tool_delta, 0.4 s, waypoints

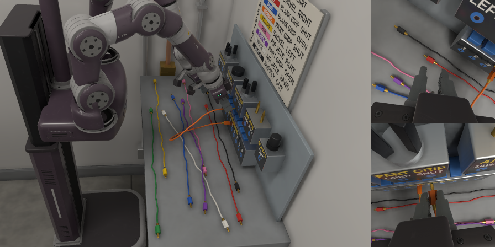R 222 709 934, 52 85 10, 18 0 -98, 15. L 142 757 1117, 43 86 26, 52 0 -85, 24. Base. Camera 888, 6 65 76, 100 -9 0

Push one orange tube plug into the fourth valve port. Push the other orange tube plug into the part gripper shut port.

R509501503500500500486 L500500500 B500500500
